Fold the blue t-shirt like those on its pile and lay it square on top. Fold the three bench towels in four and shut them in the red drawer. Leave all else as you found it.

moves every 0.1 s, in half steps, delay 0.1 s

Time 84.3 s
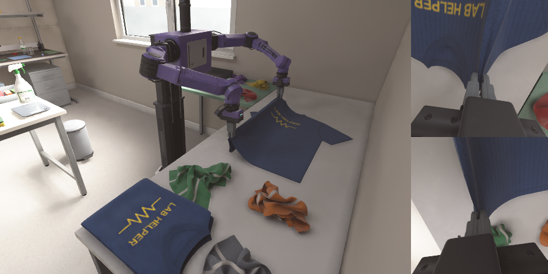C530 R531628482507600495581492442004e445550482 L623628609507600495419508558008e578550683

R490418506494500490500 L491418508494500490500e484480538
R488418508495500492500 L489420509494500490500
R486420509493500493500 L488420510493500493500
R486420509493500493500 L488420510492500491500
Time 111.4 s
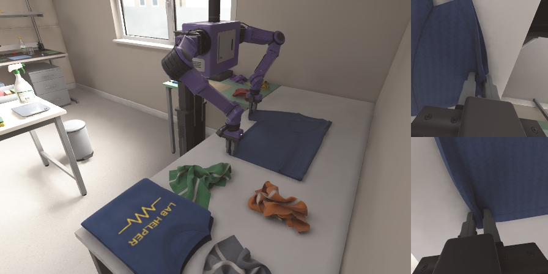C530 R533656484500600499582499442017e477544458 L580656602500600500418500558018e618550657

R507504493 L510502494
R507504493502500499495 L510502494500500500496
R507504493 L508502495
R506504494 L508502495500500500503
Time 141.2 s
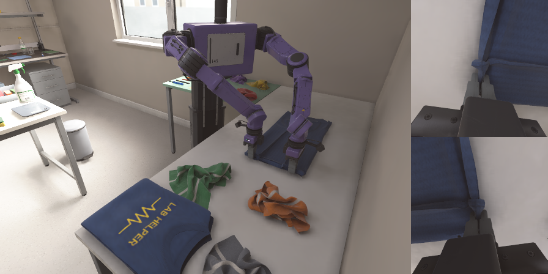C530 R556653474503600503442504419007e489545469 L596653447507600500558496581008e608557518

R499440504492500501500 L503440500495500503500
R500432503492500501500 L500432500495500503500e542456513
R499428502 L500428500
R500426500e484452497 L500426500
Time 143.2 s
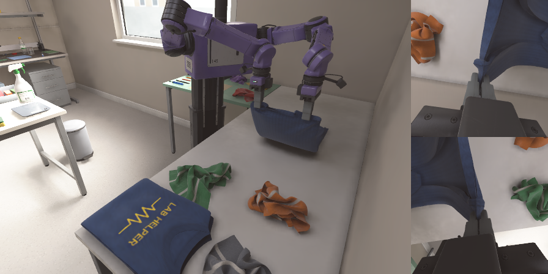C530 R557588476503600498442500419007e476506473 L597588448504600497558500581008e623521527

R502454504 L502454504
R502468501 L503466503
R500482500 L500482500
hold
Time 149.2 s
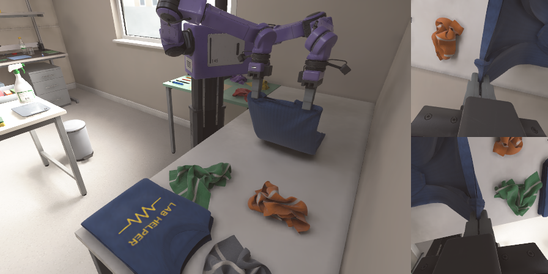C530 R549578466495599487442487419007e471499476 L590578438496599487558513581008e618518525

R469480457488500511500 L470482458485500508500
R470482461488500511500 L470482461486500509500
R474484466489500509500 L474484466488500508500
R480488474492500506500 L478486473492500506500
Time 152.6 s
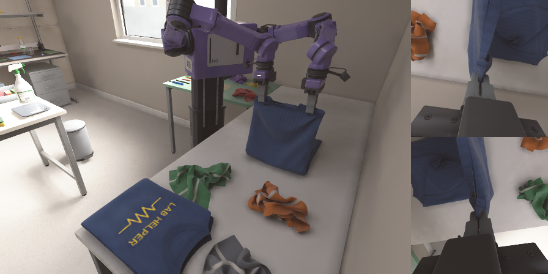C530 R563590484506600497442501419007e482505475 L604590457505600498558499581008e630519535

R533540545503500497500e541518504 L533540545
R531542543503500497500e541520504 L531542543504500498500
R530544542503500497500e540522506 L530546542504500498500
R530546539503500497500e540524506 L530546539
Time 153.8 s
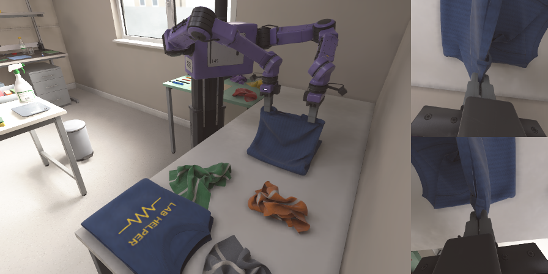C530 R574606499509600500442505419007e498514478 L615607471507600501558495581007e640526545

R500500500
hold
R498500499 L498498499
L497498497 B500500503
R495498496500502500500 L494498495500502500500 B500500506
R494498498 L494500495 B500500509
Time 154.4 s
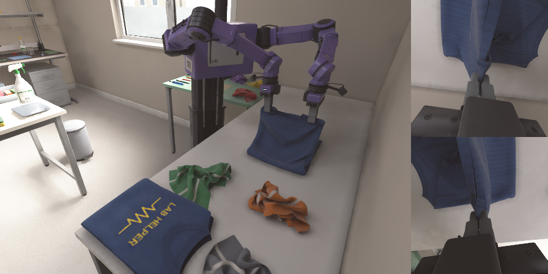C530 R575607499509600500442505418007e498514478 L615606471507600501558495582007e640526546

R493498496500502500500 L493500493 B500500511
R491500495500504500500 L488500489500504500500 B500500514
R488500492 L484500485 B500500517
R485500489500506500500 L480500481500506500500 B500500519
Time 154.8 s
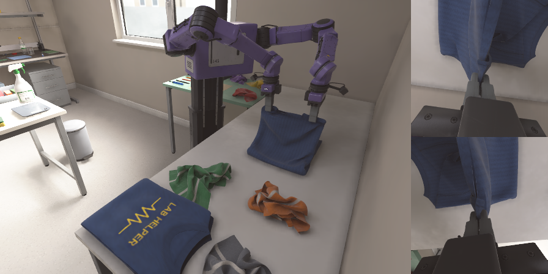C530 R576606501509600500444505417007e501513477 L617607474507600501556495583007e639526548

R481500485500506500500 L475500477500506500500 B500500521
R479500482500508500500 L471498472500508500500 B500500522
R476500481500508500500 L468498470500510500500 B500500523
R474500481500510500500e476496487 L465498467500510500500 B500500523
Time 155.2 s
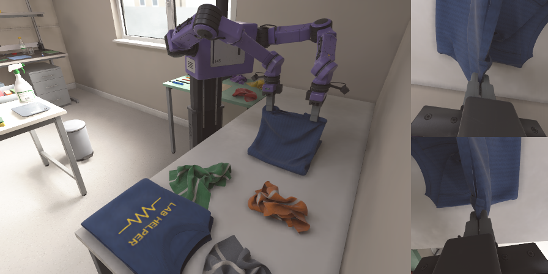C530 R578606501509600500445505416007e504511475 L619606475507600501555495583007e638526551

R473500479500510500500 L463500466500510500500 B500500524
R471500480501510501500 L462500464500510500500 B500500524
R472500477500510500500 L462500462499510498500e475510461 B500500524
R472500479500512500500 L461500462499510498500e475512464 B500500523
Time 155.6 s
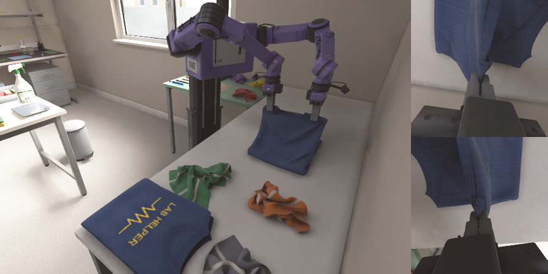C530 R578606502509600501446505416007e506510471 L620606476507600501554495584007e635526552

R472500478500512500500 L461500464500510500500 B500500522
R471500479501510502500 L462498464500510500500 B500500521
R472498479500510500500 L465498464500510500500 B500500519
R473500480500510500500 L465500466500510500500 B500500517
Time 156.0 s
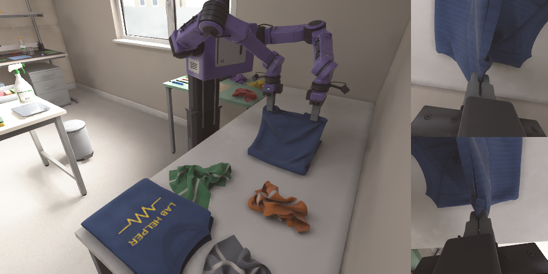C530 R578606501509600501445505416007e508509469 L619606475507600502554495584007e632528553

R476500480500508500500 L468500469500510500500 B500500514
R479500483500508500500 L471500472500508500500 B500500511
R481498486500506500500 L474500476499508498500 B500500508
R483500489500506500500 L480500480 B500500506
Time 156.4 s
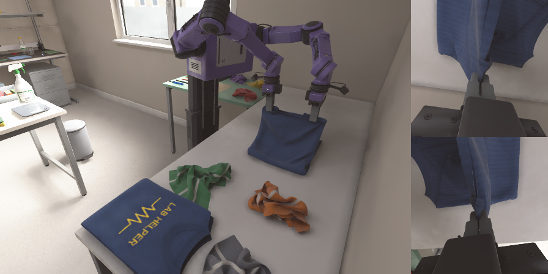C530 R576606500509600500444505417007e508507468 L617607474507600502556495582007e629528552

R486500490e487502492 L483498485500504500500
R490500492500504500500 L487498487
R492500495 L489498490500504500500
R495500496 L493500493
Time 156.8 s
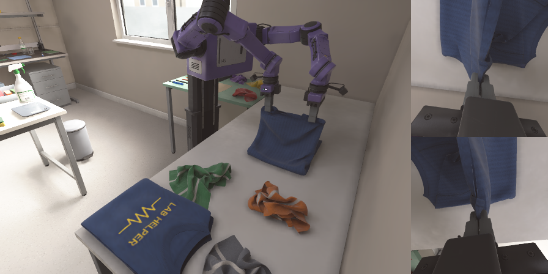C530 R575606499509600500442506418007e507507467 L615606472507600502557495582007e627529550

R496500498 L495500496
hold
hold
hold
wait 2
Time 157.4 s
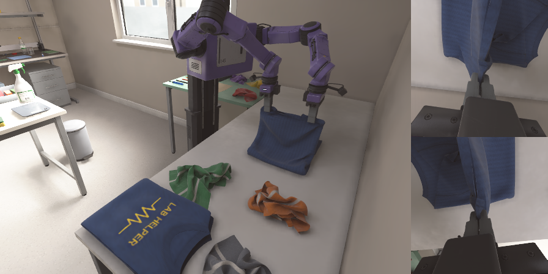C530 R574607499509600500442505419007e506507466 L615607471508600501558495581007e626529550

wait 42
R504500507 L505500508
R511500517 L511500517
R521500529502500499500 L521500529502500499500
R528502539 L529500538
R533504548 L535502546
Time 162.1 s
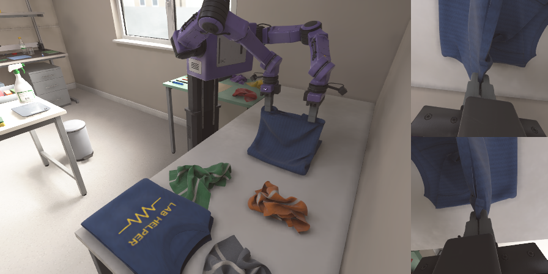C530 R577607502509600501442506419007e510507469 L617607474508600501558494581007e629527553

R537504553502500499500e543510522 L538506552503500498500
R538506554503500498500 L538506552
R535508551 L537508550503500498500e528498544
R533510548503500498500 L533510548503498498500e526504540
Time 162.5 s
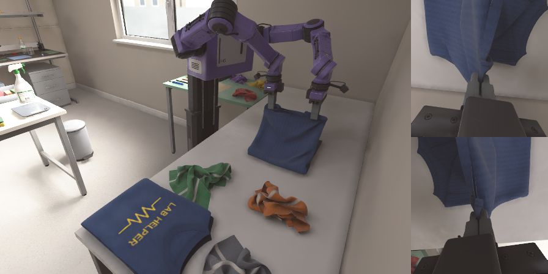C530 R583608511510599502442507419007e518508473 L623607483509600503558493581007e635526561

R531512544503500498500 L532514546
R530518543503500498500 L531520544503500498500
R529528541503500498500 L530528543503500498500
R528540539503500498500 L528540539505500497500
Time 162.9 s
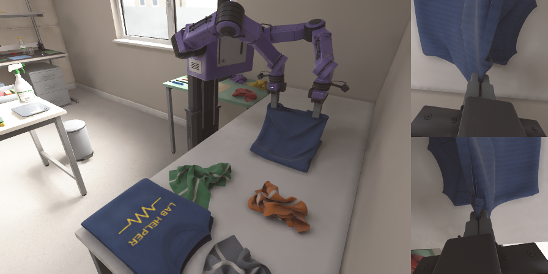C530 R589610519511599504442509419007e525511478 L629610491510599504558491581007e639527567

R527548538502500496500e537538521 L527548538
R526554536502500496500 L526554536503500498500
R525558534 L523558532503500498500
R522560531503500498500 L521562532
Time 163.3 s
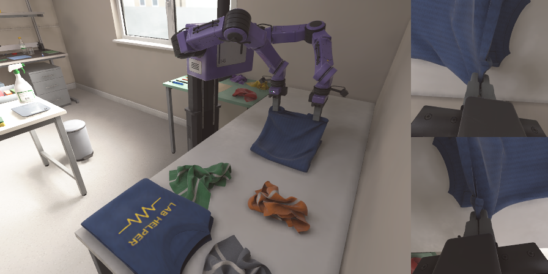C530 R594620526512599505442511419007e532518482 L634620499511599507558488581007e640531570

R520560527505500497500 L520560527503500498500e507530510
R516558525 L519558526503500498500e505530508
R515558523502500496500e523548516 L517558522503500498500e499532503
R513558520502500496500e515554509 L514558522503500498500e503528501
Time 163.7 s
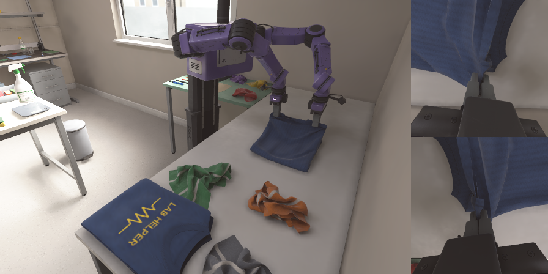C530 R597630531513599507443514419007e537526486 L637630503512599508558486581007e641536571

R513558520e511568502 L513558520e502530499
R513560516503500498500e503576498 L512560518502500496500e497532495
R513560516e499578498 L511560514
R509558513503500498500e498576501 L509558513
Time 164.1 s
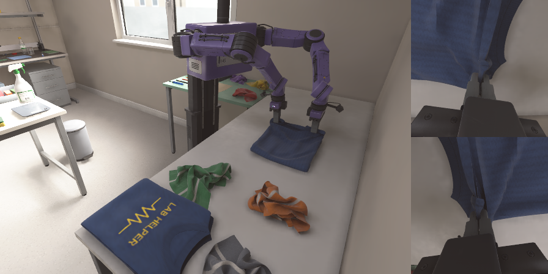C530 R600640534515599509443516420007e538539486 L640641507513599510557484580007e641542571

R508552512e493570500 L507552510502500499500
R504540507e494550502 L504540507
R502528503e499532506 L503528505
R501516502 L502516503
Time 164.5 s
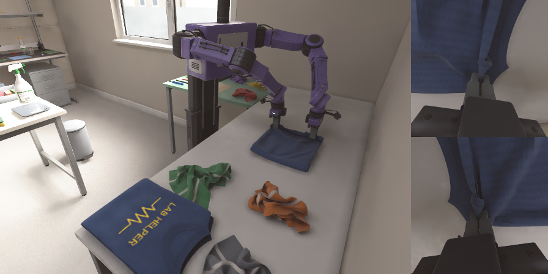C530 R601649536515598510443517420007e537550487 L641649508514598511557483580007e640546570

hold
hold
hold
hold
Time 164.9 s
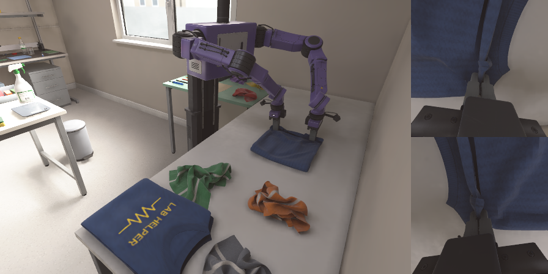C530 R601651536515598510443517420007e538550487 L641651509514598511557483580007e640547570

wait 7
Re500502496 L500498500e500500500
Re498506494 Le504504502
R500498500e496508491 Le504508507
Re496508491 Le505512508
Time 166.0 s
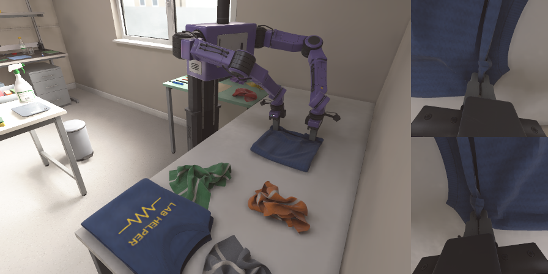C530 R601651536515598510443517420007e537551487 L641651509514598511557483580007e641547570

Re496510491 Le505516508
Re498512489 Le505518508
Re495514489 Le508520512
Re495516489 Le506522513
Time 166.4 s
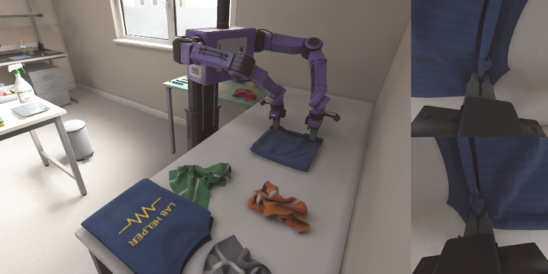C530 R601651536516598510443517420007e537553485 L641651509514598511557483580007e642550572

Re495518489 Le506524513
Re493520490 Le504524514
Re493520490 Le503524512
Re493520490 L500500500e503524512
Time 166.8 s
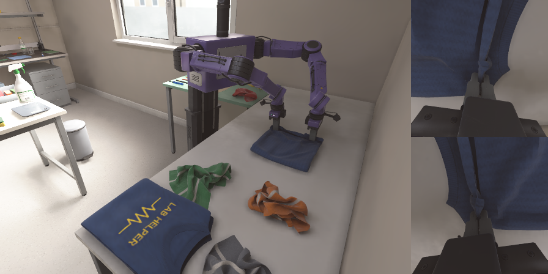C530 R601650536516598510443517420007e536556483 L641651509514598511557483580007e643554575

R500502500e493516493 Le501522509
Re494514494 Le502518506
Re495514496 Le502516506
Re495510496 L500502500e500512504
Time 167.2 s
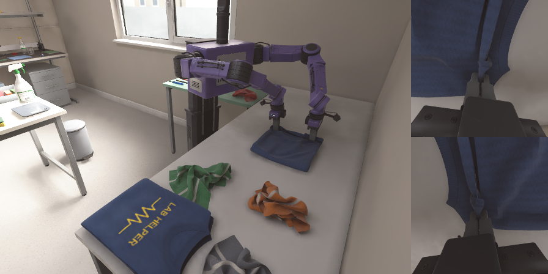C530 R601651536516598510443517420007e535559482 L641651509514598511557483580007e643558577

Le500508504
hold
hold
hold
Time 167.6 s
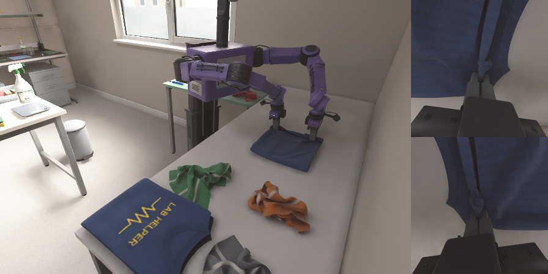C530 R601650536515598510443517420007e535560482 L641651509514598511557483580007e643559577

hold
R497502502 L497500502
R495502503498500501497 L495500503
R495502503 L494500506498500501500
R497502502497500502508 L496502505495500503506
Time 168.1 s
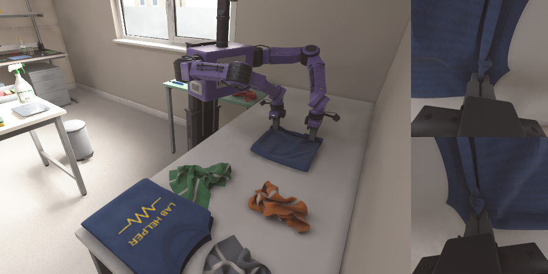C530 R601651536515598509443516420005e535559482 L641651509514598511557483580007e643559577

R500502504495500503500 L502502506493500504500
R502500506493500504512 L503502505493500504515
R505500508493500504500 L505500508493500504500
R507500510493500504509 L505498508493500504508
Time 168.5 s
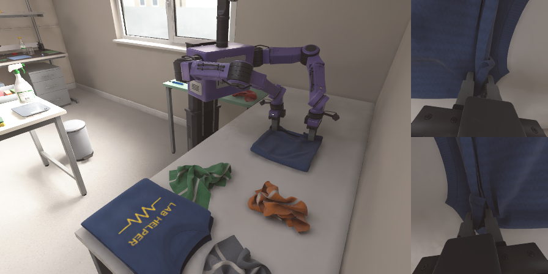C530 R601651537513599506443513419022e537559485 L641651510512599507558487581022e644559581

R507500510493502504500 L508498509493500504500
R507498510492500505508 L508498509493502504509
R507498510490500507500e514504525 L510498508491500508500
R505496511488500510509e516512528 L510496505488500510509
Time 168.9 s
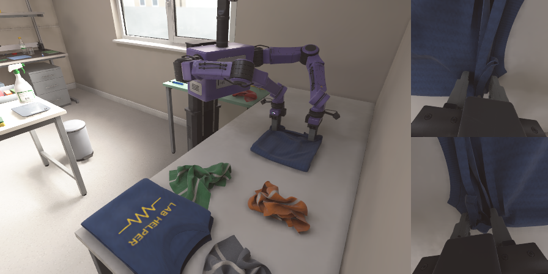C530 R602651539510599502442507419039e540559490 L642651512509600503558492581039e645560586

R504496514488500510500e518514531 L515494505485500510500
R504494514485500510507e516512532 L518494505485500510506
R504494517487500509500e515532526 L518494505487500509500
R503492515488500508503e509554513 L517492504489500509503e502504522
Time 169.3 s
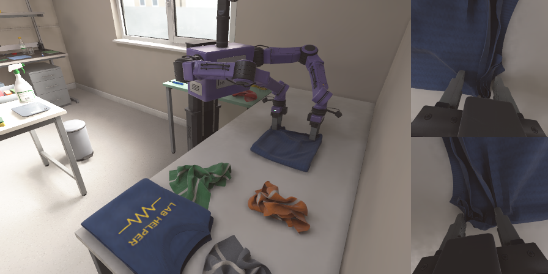C530 R603650541504600493442497419055e543562495 L645650513503600494558503581054e647561593

R501494509492500505500e502562503 L511494502492500505500e502506525
R500496504493500504500e499552503 L510494501493500504500
R499498503e499534503
Re498518501
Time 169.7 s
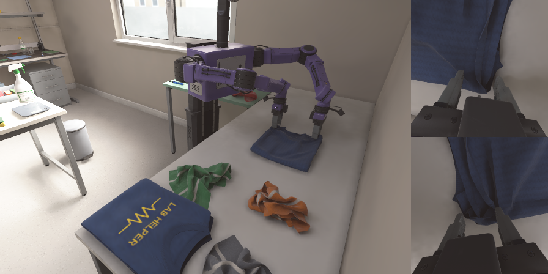C530 R603649543500599488442490419058e543571496 L647649513499599489558510581057e647562597

hold
hold
hold
R500500500
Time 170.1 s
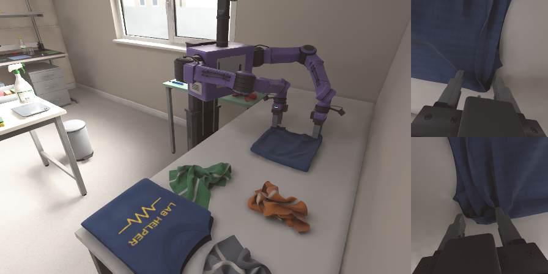C530 R603649543500599488442490419058e543572496 L647649513499599489558510581057e647562597

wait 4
R500504500 L500504500
R500508500e502512503 L500508500
R500508500e502518503 L500514500
R500506500e501516502 L500518500498500501500
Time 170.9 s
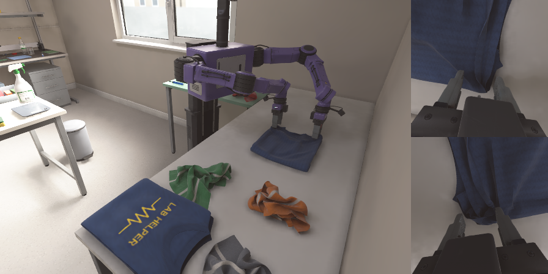C530 R603650543500599488442490419058e543574496 L647649513499599489558510581057e647562596

Re499510503
R500502500
L500500500
hold
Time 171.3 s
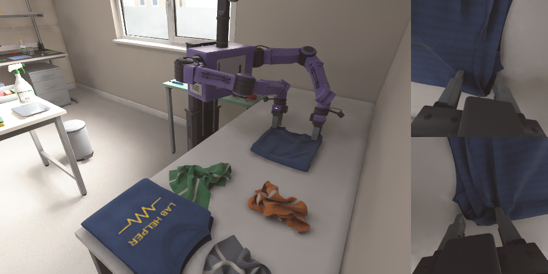C530 R603650543500599488442490419058e543575496 L647651513498599488558511581057e647563597

R500500500498500501500
hold
hold
R498500497500500500493 L499500498500500500494
R497500495500500500487 L497500495500500500488
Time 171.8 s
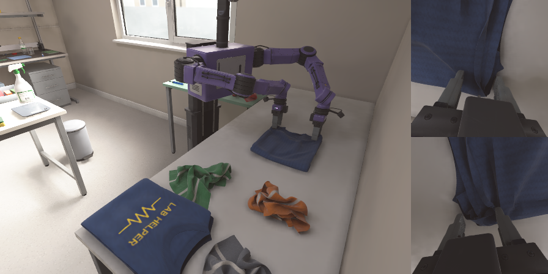C530 R603650543499599487442489419058e543574496 L647652513498599488558511581057e647563596

R496500493 L494500494
R496500493500500500492 L494500494500500500491
R494500494 L495500496
R494500494500500500494 L497500495500500500495
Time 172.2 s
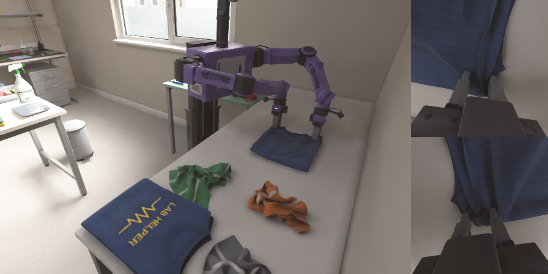C530 R603650542500599487442489419037e542574495 L647652512498599488558511581036e647563595

L496500493
R496500493500500500493 L496500493500500500493
R496500493 L496500493
R496500493500500500494 L497500495500500500494
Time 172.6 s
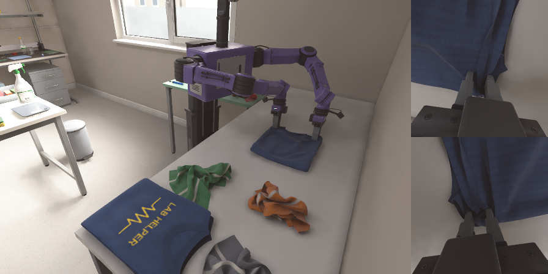C530 R602650541500599487442489419024e542574494 L646652511498599488558511581025e647563594

R497500495 L494500494
R497500495500500500493 L494500494500500500493
R496500493 L494500494
R496500493500500500496 L497498495500500500496
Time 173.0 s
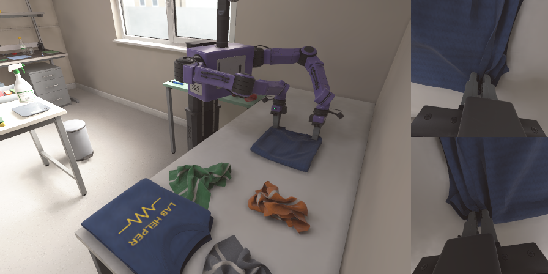C530 R601650540500599487442489419012e541573493 L645652510498599488558511581012e647563593

R496500493 L497498495
R495500496500500500503 L496500493
R496500498
hold
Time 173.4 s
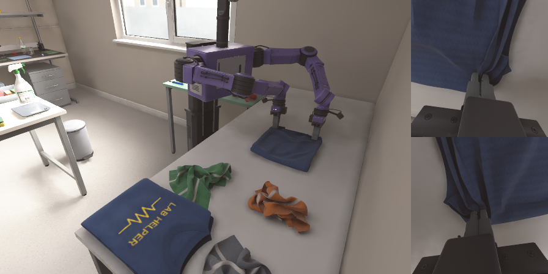C530 R600650539500599487442489419007e541573492 L645652509498599488558511581007e647563592

R499500498
R500500500500500500495 L500500500500500500495
Re496510498
hold
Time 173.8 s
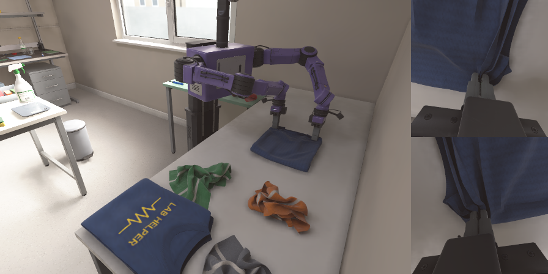C530 R600650539500599487442489419003e541573492 L644652509498599488558511581007e647563592

hold
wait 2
R500498500
hold
hold
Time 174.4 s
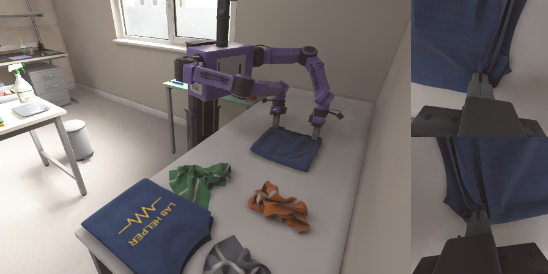C530 R600650539500599487442489419003e540574492 L644652509498599488558511581004e647562592

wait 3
R499500498 L499500498 B500500502
R498500497500502500500 L497500495 B500500505
R497500495 L496500493500502500500 B500500508
R496500493 L494500490 B500500511
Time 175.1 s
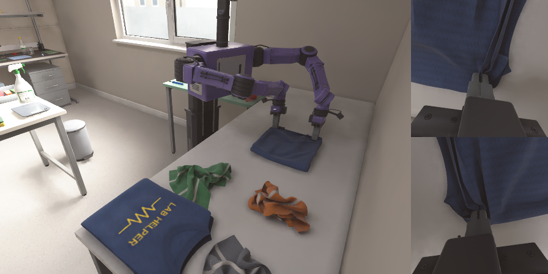C530 R601650540500599487443489419003e541574491 L645652510498599488557511581004e646562593

R496500490500504500500 L493500485500504500500 B500500514
R494500487 L490500480500504500500e498510482 B500500517
R492500484500506500500 L488500477500506500500e497506480 B500500519
R491500480500506500500 L485500471500506500500e497508476 B500500521
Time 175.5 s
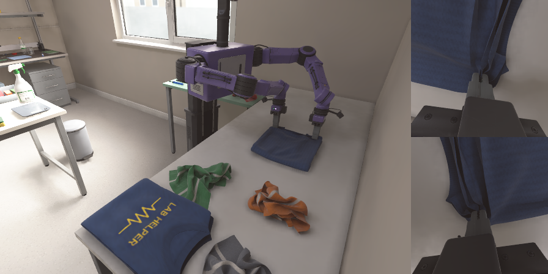C530 R601650541500599487445489417003e544574491 L646652512498599488556511582004e645563596

R490500478500508500500 L483498466500508500500 B500500522
R490500474500510500500 L481500460500508500500 B500500523
R488502473500510500500 L478502458500510500500 B500500524
R487500471500510500500 L477500455500510500500 B500500524
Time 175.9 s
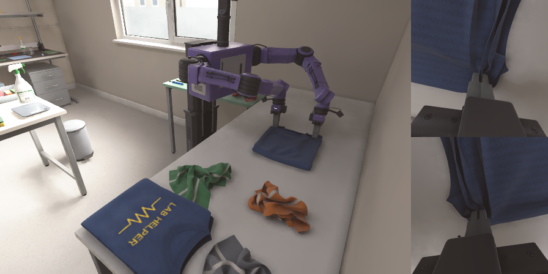C530 R602650543500599487445489417003e548572489 L647652514498599488554511583004e643564598

R487500469500510500500 L475500454500510500500 B500500523
R487500468500510500500 L475500452500510500500 B500500522
R488500468501510502500e485500472 L476500451499510498500 B500500521
R487500471501510502500e487504475 L478500453499510498500 B500500520
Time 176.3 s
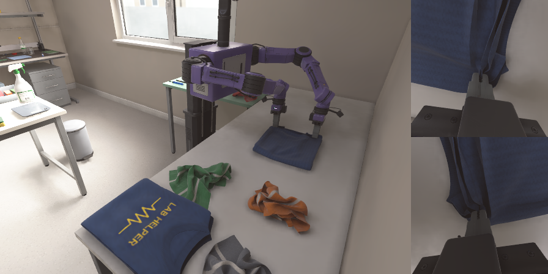C530 R602650543500599487446489417003e552571487 L647652515498599488555511583004e641564598

R489500472500510500500 L478500457500508500500 B500500518
R490500474500510500500 L480500460500508500500 B500500515
R490500474500508500500 L481500462500508500500 B500500512
R489500476500506500500 L483498466500508500500 B500500509
